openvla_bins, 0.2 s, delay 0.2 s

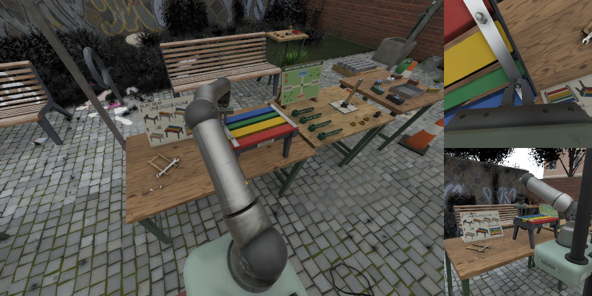R 6 -147 925, 0 67 74, -100 3 -3, 12. Camera 862, 0 -67 -75

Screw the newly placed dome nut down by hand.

128 128 128 128 128 128 63
